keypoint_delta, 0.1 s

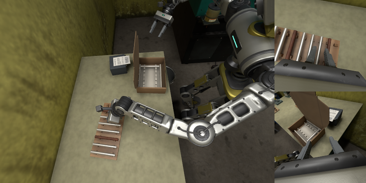R 80 542 715, -52 62 -59, -75 0 66, 60. L -199 647 208, -54 84 7, 13 0 99, 27. Base. Camera 723, -6 88 47, 100 7 0

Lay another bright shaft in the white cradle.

R500500500 L500504500 B500500500
